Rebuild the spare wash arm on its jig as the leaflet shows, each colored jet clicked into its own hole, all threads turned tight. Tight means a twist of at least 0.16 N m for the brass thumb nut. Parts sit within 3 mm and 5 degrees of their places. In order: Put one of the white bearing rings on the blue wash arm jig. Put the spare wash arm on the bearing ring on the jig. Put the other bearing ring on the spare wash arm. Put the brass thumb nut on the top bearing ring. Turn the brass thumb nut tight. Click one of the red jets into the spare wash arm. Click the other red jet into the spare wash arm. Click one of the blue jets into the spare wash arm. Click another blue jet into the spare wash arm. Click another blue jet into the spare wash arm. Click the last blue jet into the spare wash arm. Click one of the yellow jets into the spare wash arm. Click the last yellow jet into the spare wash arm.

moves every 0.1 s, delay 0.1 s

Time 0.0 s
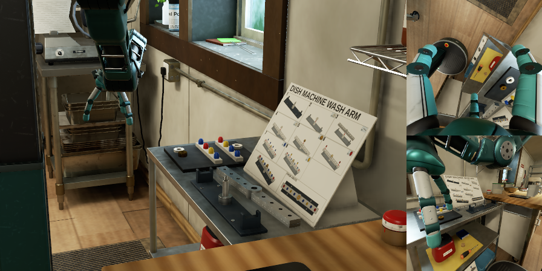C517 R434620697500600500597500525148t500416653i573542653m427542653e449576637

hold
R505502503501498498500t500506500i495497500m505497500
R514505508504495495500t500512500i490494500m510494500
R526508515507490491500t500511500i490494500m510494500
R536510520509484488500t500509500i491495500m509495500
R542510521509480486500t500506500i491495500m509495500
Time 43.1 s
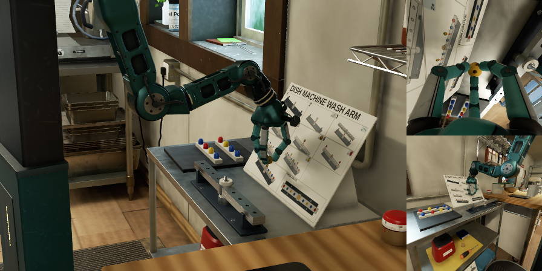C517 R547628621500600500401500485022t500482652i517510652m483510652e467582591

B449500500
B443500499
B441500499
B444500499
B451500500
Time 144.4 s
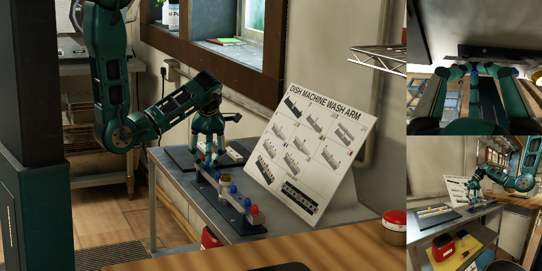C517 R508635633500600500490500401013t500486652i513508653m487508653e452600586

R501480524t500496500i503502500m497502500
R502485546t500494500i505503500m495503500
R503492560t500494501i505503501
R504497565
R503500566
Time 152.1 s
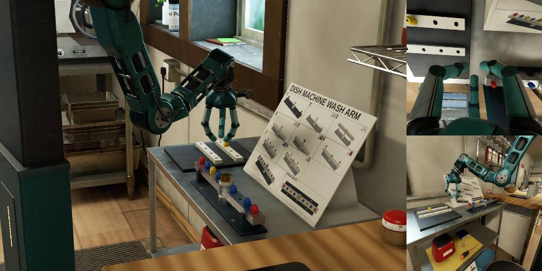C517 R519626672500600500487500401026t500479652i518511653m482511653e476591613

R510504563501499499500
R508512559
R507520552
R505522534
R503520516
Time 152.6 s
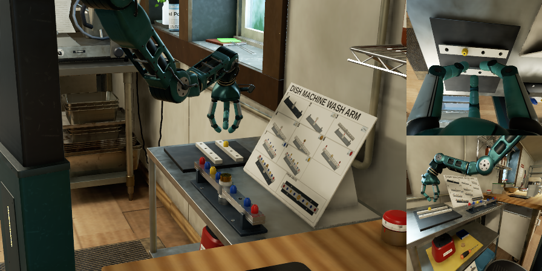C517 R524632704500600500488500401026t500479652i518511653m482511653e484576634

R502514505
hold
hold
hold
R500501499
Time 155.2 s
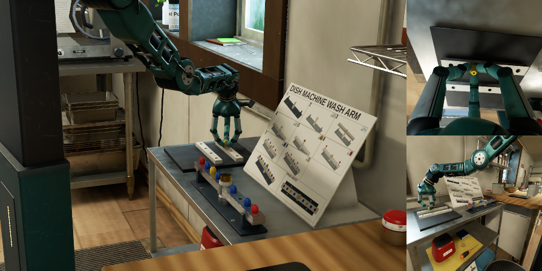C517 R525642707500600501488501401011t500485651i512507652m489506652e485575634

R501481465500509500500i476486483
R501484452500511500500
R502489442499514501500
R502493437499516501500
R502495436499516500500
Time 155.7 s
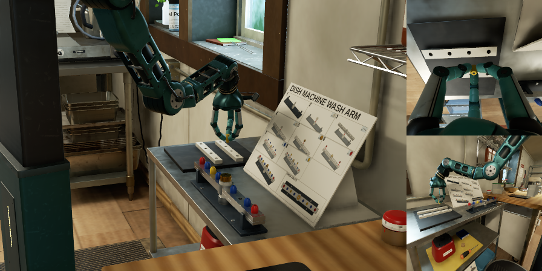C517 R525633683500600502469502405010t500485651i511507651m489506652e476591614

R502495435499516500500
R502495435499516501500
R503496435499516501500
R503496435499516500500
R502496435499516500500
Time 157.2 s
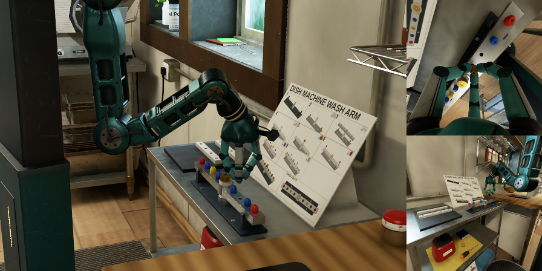C517 R527628582501600501408501462010t500485651i511507651m489506652e452600584

R501505494i477486483m524485482
Ri477486483m524485482
Ri477486483m524484482
Ri477486483m524484482
R500503500i477486483m524484482
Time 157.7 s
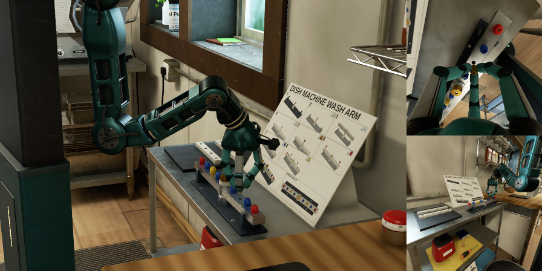C517 R527630579501600500407501464010t500485651i511507651m489506652e451600584

R500509500i477486483m524484482
R500513501i477486483m524484482
R500515501i477486484m524484482
R500515500i477485484m524484482
R500514499i477485484m524484482
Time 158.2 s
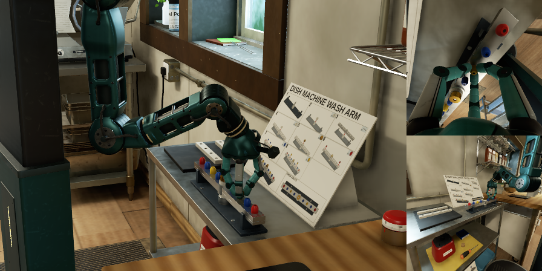C517 R528637580501600500407501464010t500486651i511507651m489506652e449600585

R500511499i477485483m524484482
R500512500
R500508500
R500501499
R500497499
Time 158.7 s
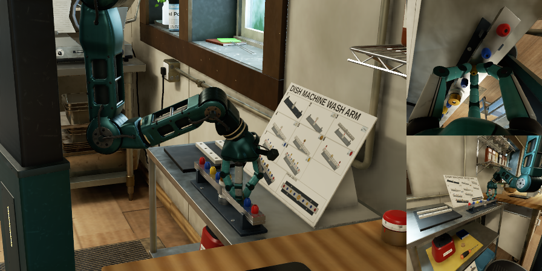C517 R527637580501600500407501464010t500486651i511507651m489506651e449600585

R500495500
R500495500
hold
hold
hold
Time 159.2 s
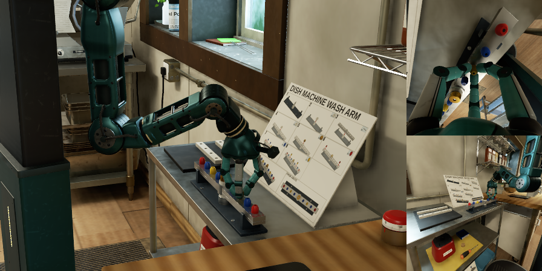C517 R527635579501600500407501464010t500486651i511507651m489506652e449600585

R500495500
R500490500
R500488500
R500489500
R500494500
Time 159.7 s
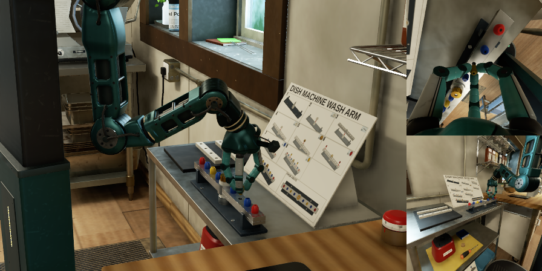C517 R527631579501600500407501464010t500486651i511507651m489506652e451600584

R500498500500500501500
hold
hold
R501505501
R501509501
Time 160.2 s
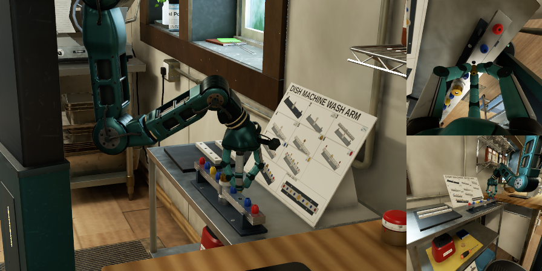C517 R528631580500600500407500464010t500486651i511507651m489506652e452600584

R501511501
R500512501
R500513501
R500513500
R501512500
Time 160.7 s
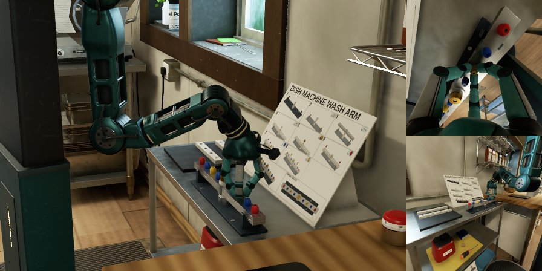C517 R528637580500600500407501464010t500486651i511507651m489506651e450600585

R501513500
R501514501
R501512501
R501506500
R501499500500500501500
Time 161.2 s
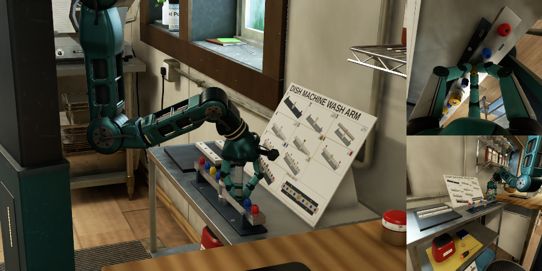C517 R528637580501600500407501464010t500486651i511507651m489506651e449600585

R501496501
R501496501
R501496500
hold
hold
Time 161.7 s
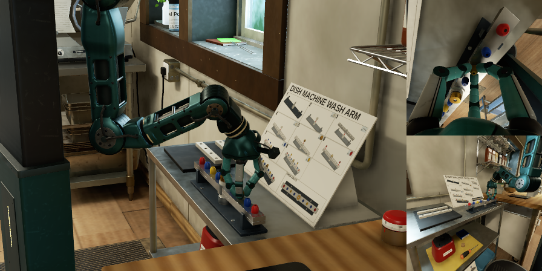C517 R528636580501600500407501464010t500486651i511507651m489506651e450600585

hold
R501495500
R500489501
R500488501
R500489500
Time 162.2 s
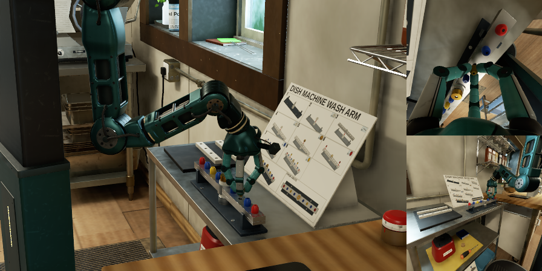C517 R528632580501600500407501464010t500486651i511507651m489506651e451600584

R500493500
hold
hold
hold
R500505500
R500510499
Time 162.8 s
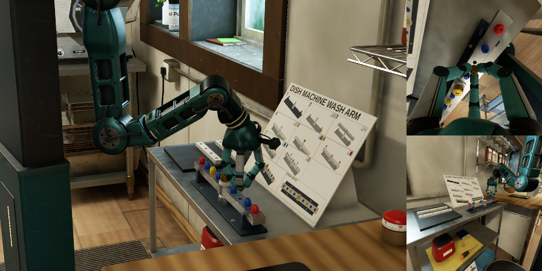C517 R528630580501600500407501464010t500486651i511507651m489506651e452600584

R500512499
R500513500
R500513500
R499514500
R499518500
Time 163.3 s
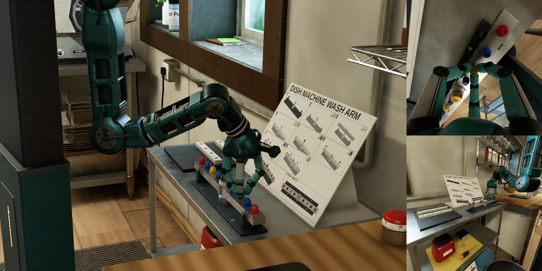C517 R528635580502600500407502464010t500486651i511507651m489506651e450600585

R500521500
R500521500
R505502500500500501500
hold
hold
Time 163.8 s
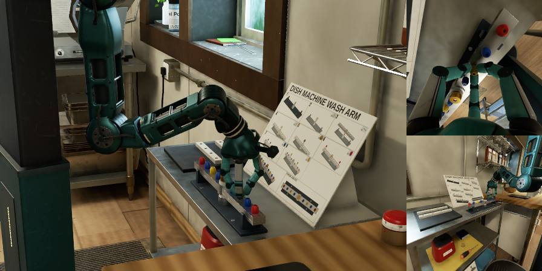C517 R529635580503600501407503464010t500486651i512507651m489506651e450601585

hold
hold
R499504500
R500503500
R500502500
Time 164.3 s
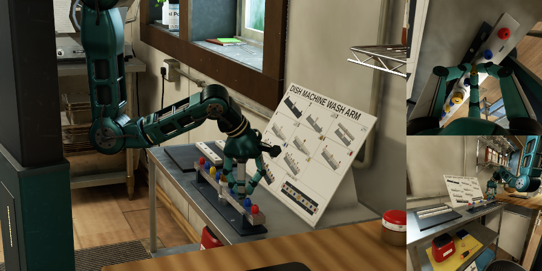C517 R529635580503600501407503464010t500486651i511507651m489506651e450600585

R499501500
R499500500
R499499500
R499494500499500502500
R498490500
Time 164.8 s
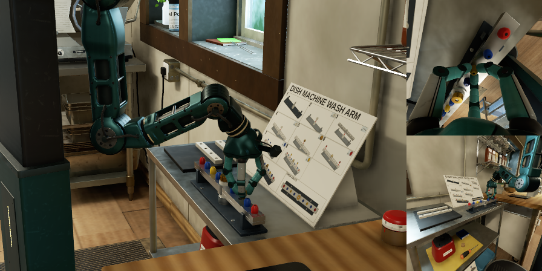C517 R529635580502600500407502464010t500485651i512507651m489506651e451600584

R496489500500500502500
R495490500
hold
hold
R500500500
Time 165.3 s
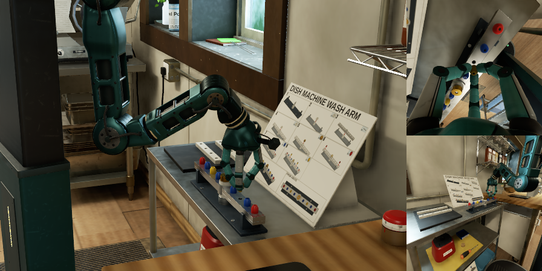C517 R527630580500600500407500464010t500485651i512507651m489506651e452600584

hold
R500501500
R501505499
R501509499
R501510500
R500510500
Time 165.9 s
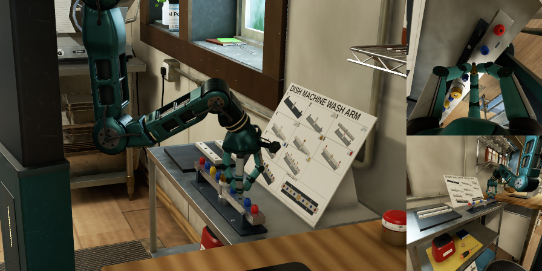C517 R528633579500600500407500464010t500485651i512507651m489506651e451600584

R500509500
R499507500
hold
R500501500
hold
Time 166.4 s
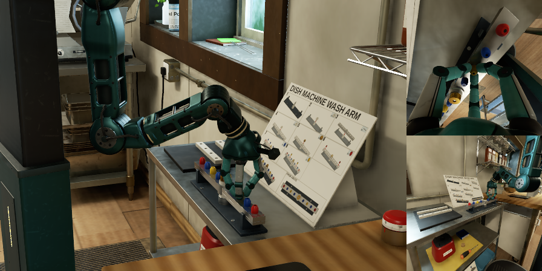C517 R528636580500600500407500464010t500485651i512507651m489506651e450600585

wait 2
Rt500513494i484490491m517490490
Rt500503499i496498498m504497498
Rt500499500i501500500m499500500
Rt500499500
Rt500498499i501501499m499501499
Rt500498499i502501499m499501499
Rt500498499m498501499
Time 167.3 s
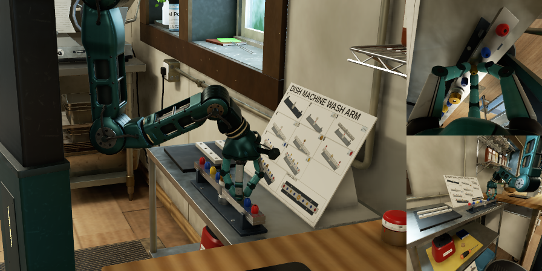C517 R528636580500600500407500464016t500482651i514508651m487508652e450600585

Rt500499500
Ri502501501m497502501
Rt500499501i503501501m497502501
Rt500498501
Ri502501501m498501501
Rt500499501
Rt500503501i498499501m502499501
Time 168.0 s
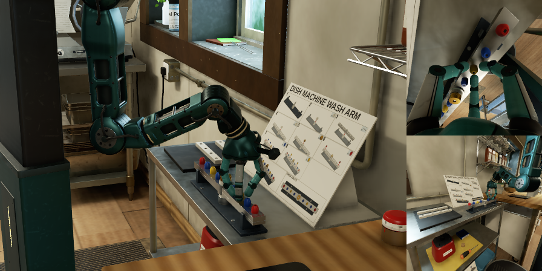C517 R528636580500600500407500464024t500479652i518510652m482510652e450600585

Rt500504500i497498500m504498500
R501499500t500505500i496498500m505497500
Rt500505500i496497500m505497500
Rt500505500i496498500m505497500
Rt500501500i496498500m501500499
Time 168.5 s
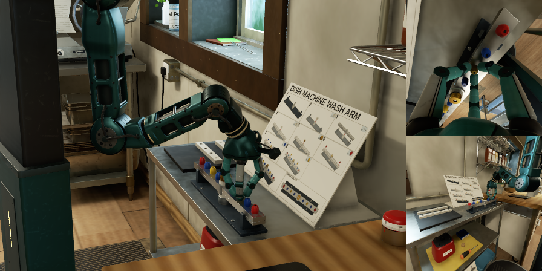C517 R528636580500600500407500464014t500485653i514508653m486508654e450600585

Rt500506497i493496496m508495495
Rt500514492i484491489m518489488
R500501500t500518490i478488485m524486485
R499504500t500515492i482490489m520488488
R499508500
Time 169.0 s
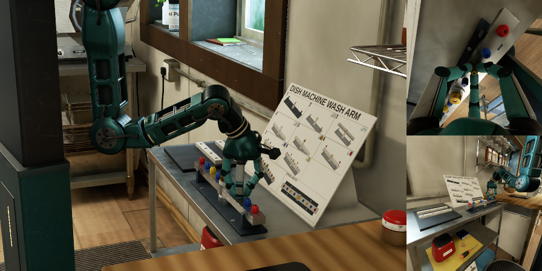C517 R528636580500600500407500464011t500487652i512507652m488507652e450600585

R499509500i482490489
R499511500t500517491i480488487m522487485
R500510500t500519489i477487484m525486483
R500508500t500520489i476486483m526485482
R500502500
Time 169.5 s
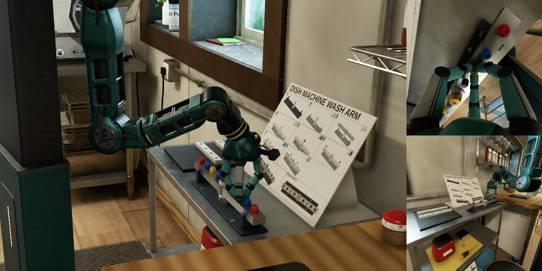C517 R528637580501600500407501464010t500487652i512507651m488507652e450600585

R500497500
R500495500
R500494500t500518490i478488485m524486484
Rt500520489i476486483m526485482
R500495500t500520488m527485481
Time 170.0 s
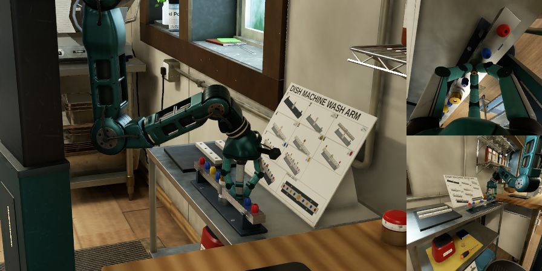C517 R528636580499600500407499464011t500487652i512507652m488507652e450600585

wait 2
Rt500514493i483490490m518489489
R500494500t500503499i496498498m505497498
R500487500t500499500i501500500m499500500
R498478500t500499499i501501499
R490469499t500496500i503502500m497502500
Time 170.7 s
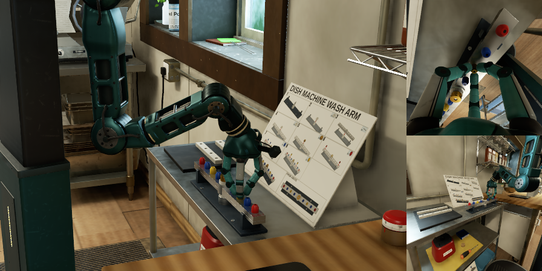C517 R528632580500600500407500464009t500487652i511506651m488507652e452600584

R484462499t500492501i507504501m493504500
R483469499
R485482499i505503501
R490492499t500498500
R496498500
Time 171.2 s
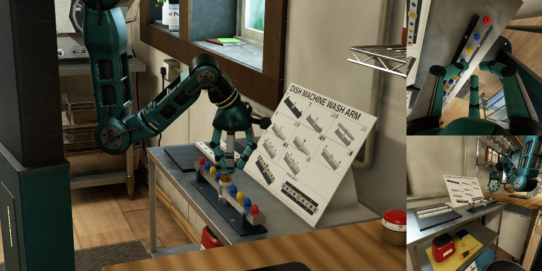C517 R521617579501600500407501464026t500479653i518511652m481511652e453600584

hold
hold
hold
hold
hold
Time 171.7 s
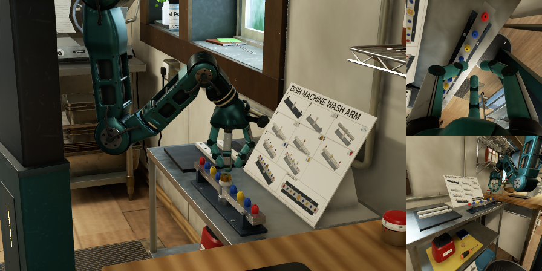C517 R520617579500600500407500464027t500478652i519511653m481511652e453600584

hold
hold
hold
hold
hold
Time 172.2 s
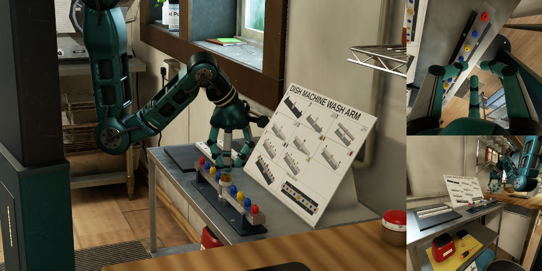C517 R520617579500600500407500464027t500478652i519511653m481511652e453600584

hold
hold
hold
hold
hold
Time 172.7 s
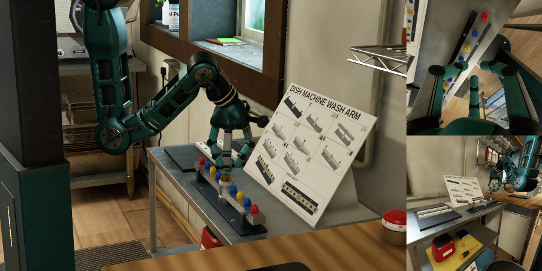C517 R520617579500600500407500464027t500478652i519511653m481511652e453600584

done
